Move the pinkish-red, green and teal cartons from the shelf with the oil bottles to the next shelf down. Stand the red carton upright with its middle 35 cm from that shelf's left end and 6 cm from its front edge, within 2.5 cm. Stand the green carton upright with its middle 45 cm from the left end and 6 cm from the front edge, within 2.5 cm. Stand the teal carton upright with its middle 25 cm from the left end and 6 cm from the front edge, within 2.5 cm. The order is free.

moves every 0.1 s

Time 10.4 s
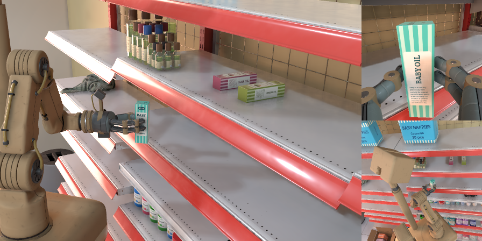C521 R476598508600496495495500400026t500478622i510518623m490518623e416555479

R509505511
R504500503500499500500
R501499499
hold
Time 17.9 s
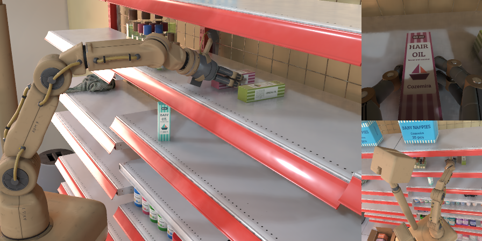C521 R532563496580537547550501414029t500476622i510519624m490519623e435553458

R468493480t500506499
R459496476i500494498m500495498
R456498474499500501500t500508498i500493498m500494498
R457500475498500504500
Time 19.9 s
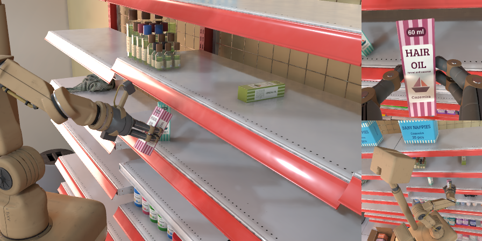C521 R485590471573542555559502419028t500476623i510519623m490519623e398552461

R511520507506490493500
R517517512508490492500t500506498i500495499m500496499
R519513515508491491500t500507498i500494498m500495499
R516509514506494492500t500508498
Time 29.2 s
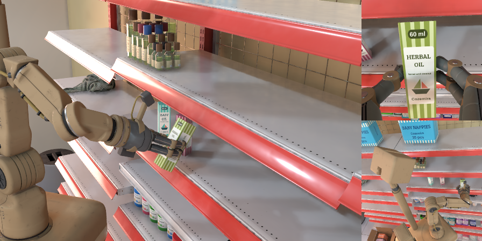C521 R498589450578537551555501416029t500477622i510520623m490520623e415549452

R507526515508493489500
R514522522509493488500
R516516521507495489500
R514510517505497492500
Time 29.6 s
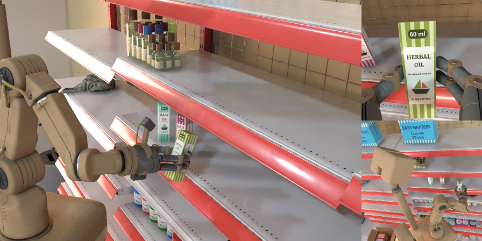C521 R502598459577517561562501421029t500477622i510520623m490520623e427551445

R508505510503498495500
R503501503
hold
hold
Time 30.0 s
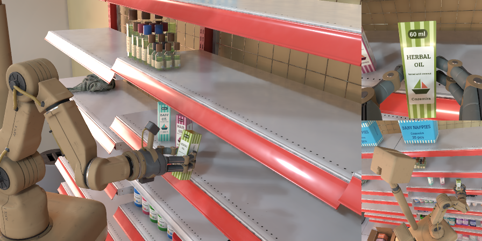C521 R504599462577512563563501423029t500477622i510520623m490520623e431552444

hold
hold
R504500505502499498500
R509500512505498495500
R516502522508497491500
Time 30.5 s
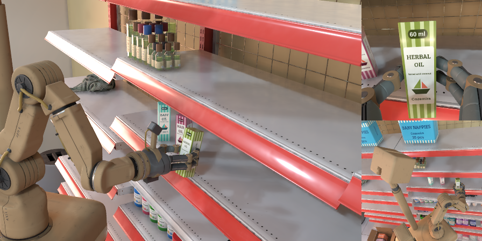C521 R507599466576504565565501424029t500477622i510520623m490520623e433554443

R521504531509497488500
R521506532509498489500
R518508529508498491500
R511509519506499493500
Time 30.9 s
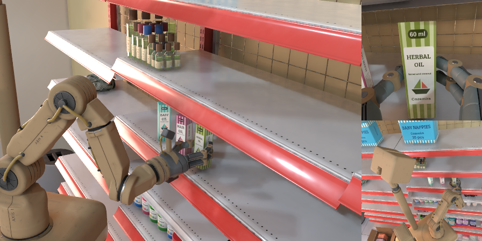C521 R515601480573485567568500426029t500477622i510520623m490520623e448562446

R505508510504500496500
R502506503
R501504500
hold
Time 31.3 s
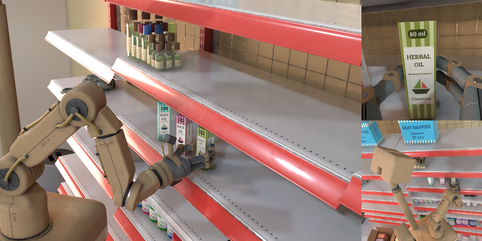C521 R516604481573482566567501426029t500477622i510520623m490520623e453565447

hold
hold
R499500498t500504499i500497499m500497499
Rt500499500i500499500m500499500
R499501497i500501500m500501500
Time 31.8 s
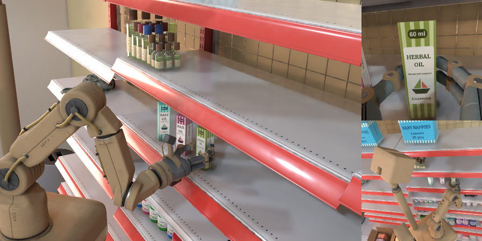C521 R516604481573482566567501426030t500476622i510520623m490520623e453565447

R498501497t500498500i500502500m500502500
R497500495t500498500i500503500m500503500
R494498493499500500500t500497500i500503500m500503500
R487497486t500492500i500510500m500510500
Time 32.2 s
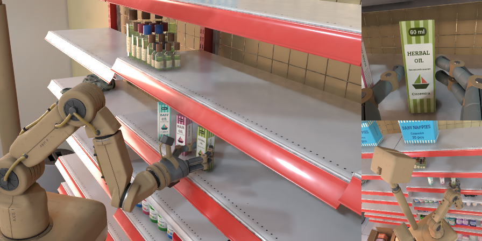C521 R514604480573482566567500426035t500473622i510523623m490523624e452565446

R480497479499499501500t500487500i500514500m500514500
R473497474499499501500t500487500i500516500m500516500
R469497473499500501500t500492500
R471497476499500501500t500496500
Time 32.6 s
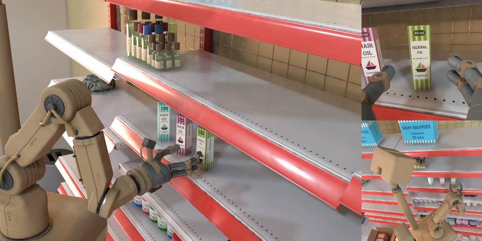C521 R503603470573485567567500426062t500461622i510537624m490537624e446561439

R475497480499499501500
R482498486
R488499491
R495500495
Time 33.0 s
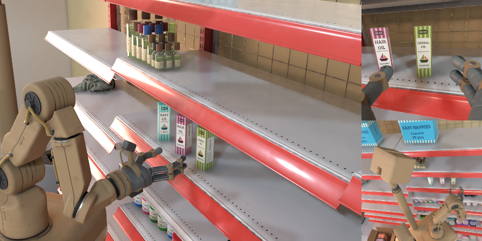C521 R495602464573486567568500427066t500460622i510540624m490540624e440559435

hold
hold
hold
hold
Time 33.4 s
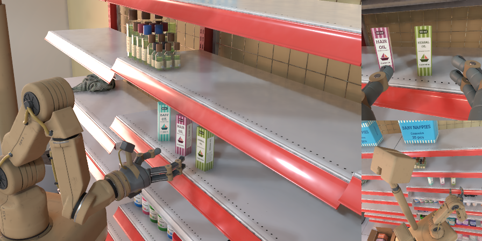C521 R495602463572486567568500427066t500460622i510540624m490540624e440559435

hold
hold
hold
hold
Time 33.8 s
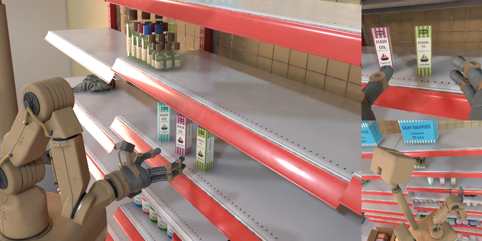C521 R495602463572486567568500427066t500460622i510540624m490540624e440559435

done
